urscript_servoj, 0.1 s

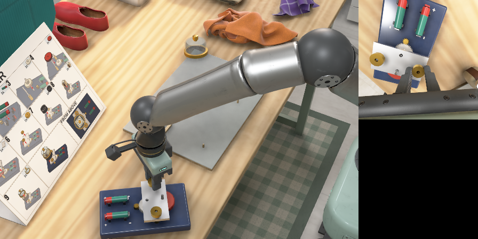R joints -52 43 -27 89 23 53 139, 518 320 74, 0 0 -100, 85 -53 0, 24. Torso joints 514. Base. Camera 121 909 1027, 33 -60 -73, -87 -49 0
servoj([-0.9149, 0.7575, -0.4791, 1.5615, 0.4056, 0.9231, 2.4268])
rq_move(199)
set_torso([0.514])
set_base([0.000, 0.000, 0.0000])

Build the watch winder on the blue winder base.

servoj([-0.9144, 0.7588, -0.4783, 1.5620, 0.4062, 0.9214, 2.4264])
rq_move(164)
